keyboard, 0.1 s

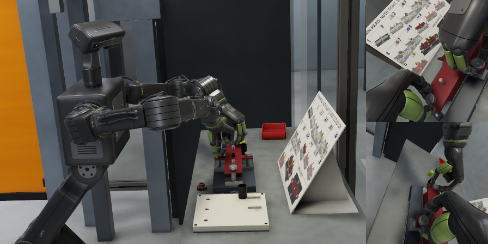R 80 615 1693, 0 100 0, 47 0 88, 17, tips 14 31 124, 24 64 125, 6 62 125, -10 41 63, -21 40 57. L 142 614 1813, 0 100 1, -85 -1 52, 17, tips 16 -30 124, 24 -63 125, 6 -61 124, -10 -40 63, -21 -39 57. Base. Camera 703, -2 28 96, 100 7 0

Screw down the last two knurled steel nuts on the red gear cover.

R> s1 e8 x15 thumb 0 1 -1 L> e8 x15 thumb 0 -2 -1 index 0 1 -1 middle 0 2 -1
